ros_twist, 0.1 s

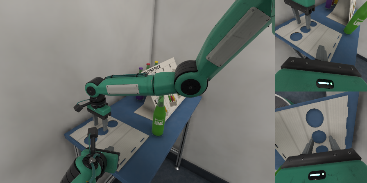R 606 -143 854, 1 0 -100, 100 -2 1, 54. L 448 -49 880, 34 -78 -53, -92 -40 0, 0. Base. Camera 161 213 1322, 49 -74 -45, -83 -56 3

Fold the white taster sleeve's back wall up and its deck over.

right_twist: {linear: {x: 0.103, y: -0.001, z: 0.017}, angular: {x: 0.01, y: -0.10, z: 0.00}}
right_gripper: {position: 0.083}
left_twist: {linear: {x: 0.000, y: 0.000, z: 0.000}, angular: {x: 0.00, y: 0.00, z: 0.00}}
left_gripper: {position: 0.000}
cmd_vel: {linear: {x: 0.000, y: 0.000}, angular: {z: 0.00}}
